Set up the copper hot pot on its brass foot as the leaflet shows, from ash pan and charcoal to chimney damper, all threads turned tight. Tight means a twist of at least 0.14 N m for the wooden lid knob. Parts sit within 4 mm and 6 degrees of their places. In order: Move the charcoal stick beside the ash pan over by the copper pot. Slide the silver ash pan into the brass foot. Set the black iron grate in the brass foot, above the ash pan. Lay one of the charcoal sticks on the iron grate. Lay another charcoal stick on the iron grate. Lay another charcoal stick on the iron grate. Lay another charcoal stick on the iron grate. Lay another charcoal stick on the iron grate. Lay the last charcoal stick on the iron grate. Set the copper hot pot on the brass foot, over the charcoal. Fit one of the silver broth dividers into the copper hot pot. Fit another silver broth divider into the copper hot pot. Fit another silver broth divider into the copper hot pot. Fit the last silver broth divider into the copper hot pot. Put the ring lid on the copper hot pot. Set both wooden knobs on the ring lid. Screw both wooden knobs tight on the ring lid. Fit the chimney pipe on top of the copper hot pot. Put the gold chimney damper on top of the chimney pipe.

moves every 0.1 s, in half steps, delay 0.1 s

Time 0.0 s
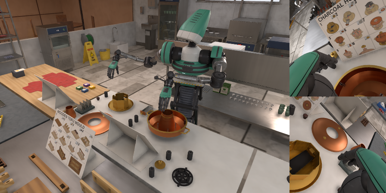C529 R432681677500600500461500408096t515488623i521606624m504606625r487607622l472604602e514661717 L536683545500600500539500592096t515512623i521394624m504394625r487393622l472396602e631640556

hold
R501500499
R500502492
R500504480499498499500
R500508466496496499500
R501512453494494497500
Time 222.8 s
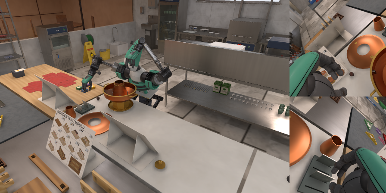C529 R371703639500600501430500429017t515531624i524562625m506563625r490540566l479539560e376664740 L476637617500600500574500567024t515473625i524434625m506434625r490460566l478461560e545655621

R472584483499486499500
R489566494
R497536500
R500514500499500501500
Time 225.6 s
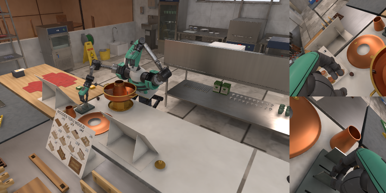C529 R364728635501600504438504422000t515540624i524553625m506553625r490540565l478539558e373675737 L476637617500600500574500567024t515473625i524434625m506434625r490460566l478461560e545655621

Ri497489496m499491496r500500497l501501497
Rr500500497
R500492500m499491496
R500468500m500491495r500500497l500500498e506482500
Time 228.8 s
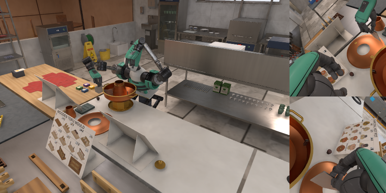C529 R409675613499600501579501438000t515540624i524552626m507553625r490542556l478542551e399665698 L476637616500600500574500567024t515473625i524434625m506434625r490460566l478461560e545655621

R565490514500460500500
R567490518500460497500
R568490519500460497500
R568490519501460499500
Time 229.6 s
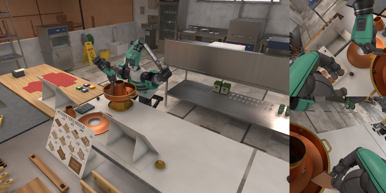C529 R435672620500600500599500487000t515540624i524552626m507553625r490542556l478542551e408663692 L476637616500600500574500567024t515473625i524434625m506434625r490460566l478461560e545655621

R564514518501462499500e525494491
R547532515501472499500e500504500
R527542510500484500500e482510504
R507530504e482508507
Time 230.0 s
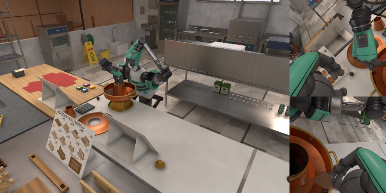C529 R447678623500600501599500511000t515540624i524552626m507553625r490542556l478542551e411663691 L476637616500600500574500567024t515473625i524434625m506434625r490460566l478461560e545655621

R501510501e493504501
Re499500501
hold
hold
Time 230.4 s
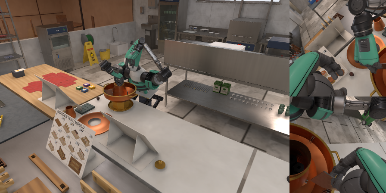C529 R447679623500600501599500511000t515540624i524552626m507553625r490542556l478542551e410663691 L476637617500600500574500567024t515473625i524434625m506434625r490460566l478461560e545655621

R497504503499502493500
R496512507498506487500
R496526507498506490500
R499536504499502496500
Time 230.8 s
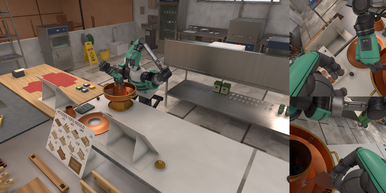C529 R447681624506600500599494509000t515540624i524552626m507553625r490542556l478542551e406665692 L476637616500600500574500567024t515473625i524434625m506434625r490460566l478461560e545655621

R501538501
R500532500e486510506
R500518500
hold
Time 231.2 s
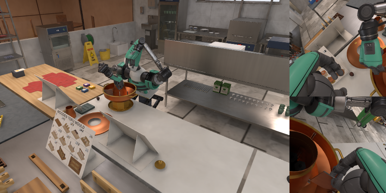C529 R447689624506600499599494509000t515540624i524552626m507553625r490542556l478542551e401668694 L476637616500600500574500567024t515473625i524434625m506434625r490460566l478461560e545655621

hold
hold
R500502500
R499504501501500499500
R499506501
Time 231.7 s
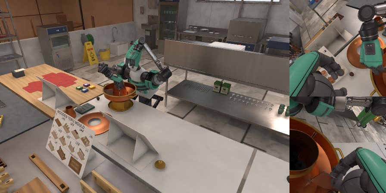C529 R447690624507600500599493509000t515540624i524552626m507553625r490542556l478542551e400669694 L476637616500600500574500567024t515473625i524434625m506434625r490460566l478461560e545655621

R500506500
R501506501
R501506501
R501506501
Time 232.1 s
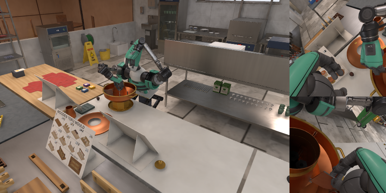C529 R447691624507600500599493509000t515540624i524552626m507553625r490542556l478542551e400669694 L476637616500600500574500567024t515473625i524434625m506434625r490460566l478461560e545655621

R500506500
hold
hold
hold
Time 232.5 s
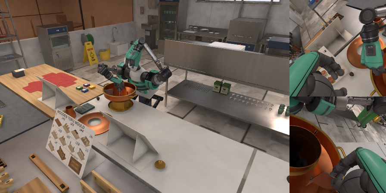C529 R447692624507600500599493509000t515540624i524552626m507553625r490542556l478542551e400670694 L476637616500600500574500567024t515473625i524434625m506434625r490460566l478461560e545655621

R501512501
R501526501
R499538501
R499540501
R501534501e489512506
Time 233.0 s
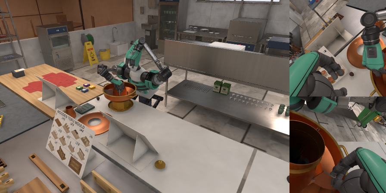C529 R447697624507600500599493509000t515540624i524552626m507553625r490542556l478542551e398673695 L476637617500600500574500567024t515473625i524434625m506434625r490460566l478461560e545655621

R501524501e493504504
R500512500
R500506500
hold
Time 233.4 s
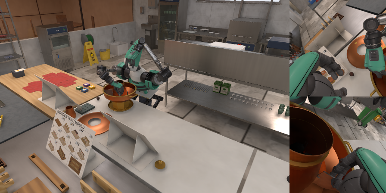C529 R447703624507600500599493509000t515540624i524552626m507553625r490542556l478542551e396674695 L476637616500600500574500567024t515473625i524434625m506434625r490460566l478461560e545655621

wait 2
Rt502510497i498494498m499496498
R500498500t499500500i500499500m500499500
Rt500499500i500501500m500501500
R500492500t500499500i500502500m500502500
R499470501t500499499i500503499m500502499
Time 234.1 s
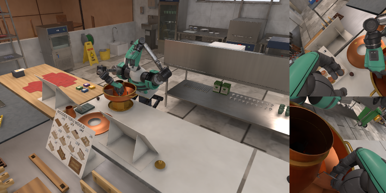C529 R447703624507600500599493509000t515538624i524553626m507554625r490542556l478542551e396675695 L476637617500600500574500567024t515473625i524434625m506434625r490460566l478461560e545655621

R494448500500504500500t500498500i500503500m500503500
R476446502500518500500t500493500i500509500m500507500r500500503l500498502
R458458500499530501500r500499504l500499503
R446476501499538501500m500505500r500497504l501498506e465484539
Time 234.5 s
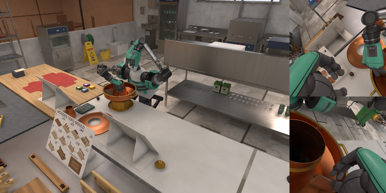C529 R445695624507600500600493504007t515536624i524557626m507557625r490542557l478542551e397672696 L476637616500600500574500567024t515473625i524434625m506434625r490460566l478461560e545655621

R445490499501538501500i500502500r500499505l500500504e468486544
R445498499501538501500l500499502
R445502499501538501500r500500504l500500502
R445502499500540500500r500500502
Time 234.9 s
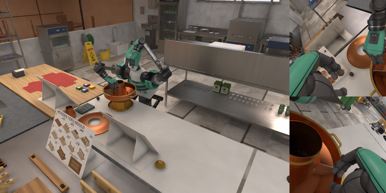C529 R434692624506600498597494477017t515531624i524563626m507562625r490541562l478540557e390669704 L476637617500600500574500567024t515473625i524434625m506434625r490460566l478461560e545655621

R445504499500540500500r500500502
R445506499501538501500r500500502l501500501
R446506501501538501500e481490540
R448506499500538503500l500500501
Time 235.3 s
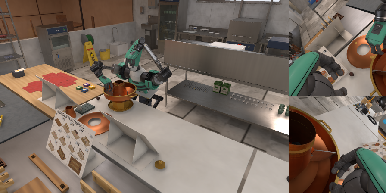C529 R421693623504600498585495448017t515531624i524563626m507562625r490540566l479540558e383668714 L476637617500600500574500567024t515473625i524434625m506434625r490460566l478461560e545655621

R448502499500538503500l500499501
R445504499501538501500
R443504498500538500500
R445504499500538500500
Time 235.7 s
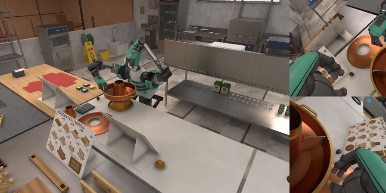C529 R411694623503600497570496429017t515531624i524563626m507562625r490540566l479539559e381667719 L476637617500600500574500567024t515473625i524434625m506434625r490460566l478461560e545655621

R446506501501538501500e495486528
R448504499501540501500
R446504498501540501500
R446504498501538501500
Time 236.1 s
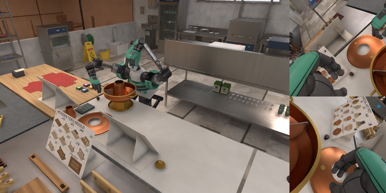C529 R400695623502600498548497412017t515531624i524563626m507562625r490540566l479539559e379665725 L476637617500600500574500567024t515473625i524434625m506434625r490460566l478461560e545655621

R445506499501538501500
R445504499501538501500
R445504499501538501500e504484513
R446504498501538501500
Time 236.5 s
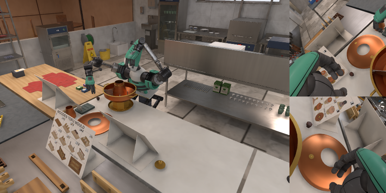C529 R389696622501600499522498403017t515531624i524563626m507562625r490540566l479539559e379664728 L476637617500600500574500567024t515473625i524434625m506434625r490460566l478461560e545655621

R446504498501538501500
R446504498500538500500
R445506499500540500500
R445506499501540501500
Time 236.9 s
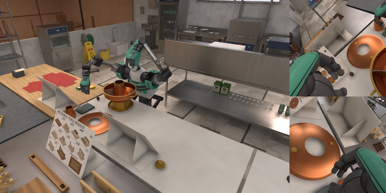C529 R377697622501600499495499400017t515531624i524563626m507562625r490540566l479539559e380662730 L476637617500600500574500567024t515473625i524434625m506434625r490460566l478461560e545655621

R446506498501538501500
R446508498501538501500e510488490
R445514499503538500500e511488489
R448526499501538499500
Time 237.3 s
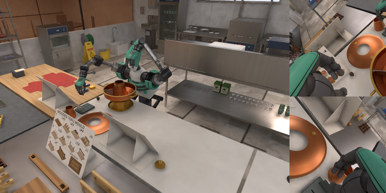C529 R364699622501600500464500407017t515531624i524563626m507562625r490540566l479539559e382659728 L476637617500600500574500567024t515473625i524434625m506434625r490460566l478461560e545655621

R448544499500538500500
R453570499501532501500
R465588499501526501500
R482584499500516500500
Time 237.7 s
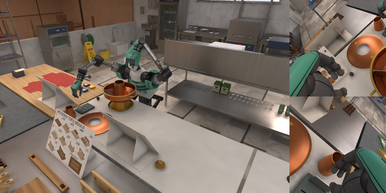C529 R354710621502600501442502418017t515531624i524563626m507562625r490540566l479539559e381662725 L476637617500600500574500567024t515473625i524434625m506434625r490460566l478461560e545655621

R493564499
R499534501
R501512501
hold
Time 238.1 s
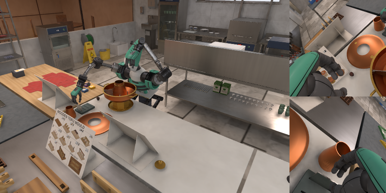C529 R352722621502600501438502421017t515531624i524563626m507562625r490540566l479539559e380665724 L476637616500600500574500567024t515473625i524434625m506434625r490460566l478461560e545655621

R500500500
hold
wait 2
R499498501
hold
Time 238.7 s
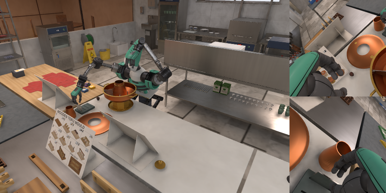C529 R352722621501600501439501421017t515531624i524563626m507562625r490540566l479539559e380665724 L476637617500600500574500567024t515473625i524434625m506434625r490460566l478461560e545655621

hold
R500500500
hold
R503506497503500500500
R506516494
R508528494503500500500
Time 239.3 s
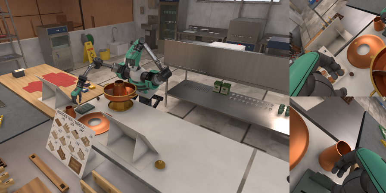C529 R352723621502600502439502421017t515531624i524563626m507562625r490540566l479539559e380666724 L476637617500600500574500567024t515473625i524434625m506434625r490460566l478461560e545655621

R506532497
R503524500
R499512501
R499502501
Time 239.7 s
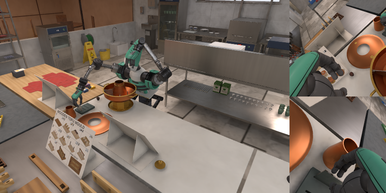C529 R353729620502600503439503421017t515531624i524563626m507562625r490540566l479539559e380668722 L476637617500600500574500567024t515473625i524434625m506434625r490460566l478461560e545655621

hold
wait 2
Rt500502500i500496499m500498500
Rt500504500i500494499m500496500
Ri500495500
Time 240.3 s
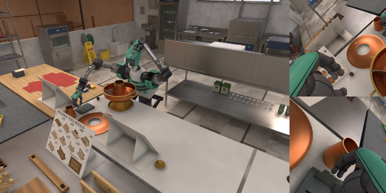C529 R353729620502600503438503421015t515532624i524561625m507562625r490540566l479539559e379668722 L476637617500600500574500567024t515473625i524434625m506434625r490460566l478461560e545655621

Rt500504500i500496500m500496500
Rt500504500i500496500m500496500
Ri500495500m500496500
Rt500504500i500496500m500495500
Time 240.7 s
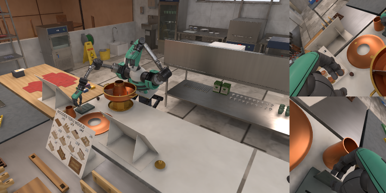C529 R353729620502600503438503421004t515537624i524555625m507556625r490540566l479539559e379668722 L476637617500600500574500567024t515473625i524434625m506434625r490460566l478461560e545655621

Rt500504500i500496500m500495500
Rt500500499i499499500m499500500
Rt501508497i499496498m499498498r500500499l500500499
Rt502516494i498493497m499495497r500500497l501500497
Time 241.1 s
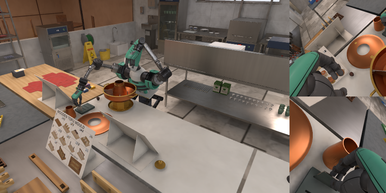C529 R353728620502600502438503421001t515538624i524553626m506554625r490540566l479539559e379668722 L476637617500600500574500567024t515473625i524434625m506434625r490460566l478461560e545655621

Rt502521492i498491496m500491495
Rt502519492r500500497l501501497
R500496500i497489496r500500497l501501497
R500492500r500500497
